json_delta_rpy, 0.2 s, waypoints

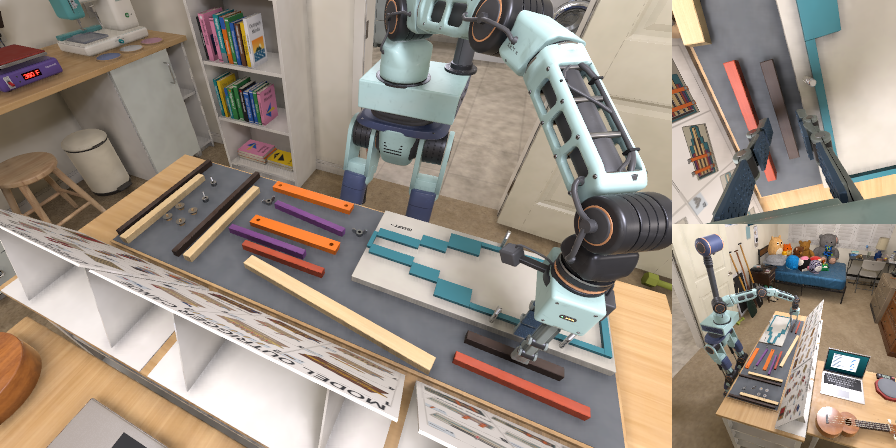R 587 406 74, 0 1 -100, -100 1 0, 36. Base. Camera 951 230 610, -64 -31 -71, -42 91 -1

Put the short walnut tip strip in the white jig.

{"arm": {"position": {"x": 2.0, "y": -1.0, "z": -12.0}, "rotation": {"roll": 0.0, "pitch": -0.5, "yaw": 0.0}, "grip": 0.18}, "base": {"forward": -0.1, "left": 0.0, "turn_left": 0.0}}
